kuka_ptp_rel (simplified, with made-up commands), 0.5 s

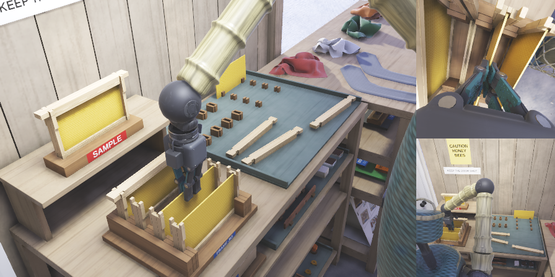R joints 134 1 51 108 -47 -51 -16, 590 159 990, 0 -1 -100, -100 -1 0, 2. Torso joints 611. Base. Camera 83 707 1614, 53 -65 -55, -80 -60 -5

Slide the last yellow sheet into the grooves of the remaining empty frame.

PTP_REL {A1 0.44, A2 0.28, A3 0.31, A4 -0.06, A5 0.40, A6 -0.55, A7 -0.27}
GRIP(34.0)
